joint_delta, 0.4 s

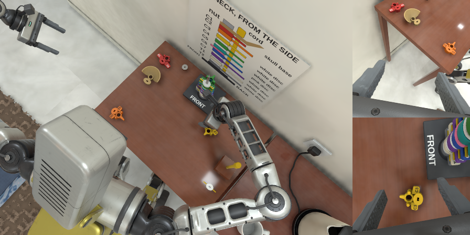R joints 102 55 -113 102 -73 62 -42, 453 -210 138, 4 31 -95, 99 -13 0, 80. L joints 102 80 -99 78 133 -83 101, 443 408 246, 18 -66 -73, -96 -27 0, 80. Torso joints 421. Base. Camera 182 -200 1117, 21 10 -97, 43 -90 0

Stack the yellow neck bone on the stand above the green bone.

R468485511462515549300500 B500500500
